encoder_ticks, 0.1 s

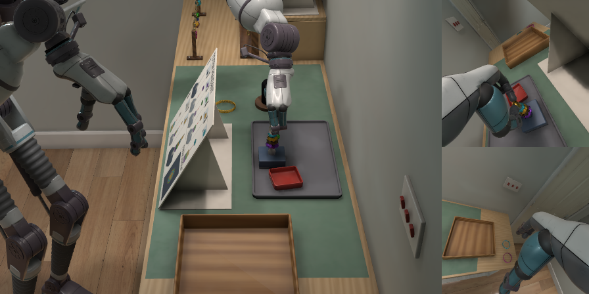R joints 103 58 -46 108 -113 97 -141, 729 -328 420, 0 0 -100, 100 0 0, 119, tips 21 -14 152, 30 130 154, 6 130 155. L joints 126 54 -115 91 115 -40 -32, 788 266 115, -1 1 -100, -57 82 1, 1, tips 24 -41 133, 28 -72 135, 9 -54 85. Torso joints 450. Base. Camera 1518 -1173 1150, -44 70 -56, 85 52 -2
3224,2703,1527,3276,759,3147,444,119,21,-14,152,30,130,154,6,130,155,3479,2663,735,3079,3361,1596,1679,1,24,-41,133,28,-72,135,9,-54,85,450,0,0,2048

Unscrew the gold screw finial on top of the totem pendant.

3223,2703,1526,3275,758,3146,443,119,21,-14,152,30,130,154,6,130,155,3545,2663,643,3142,3192,1685,1983,0,25,-45,132,28,-70,134,9,-55,84,450,0,0,2048
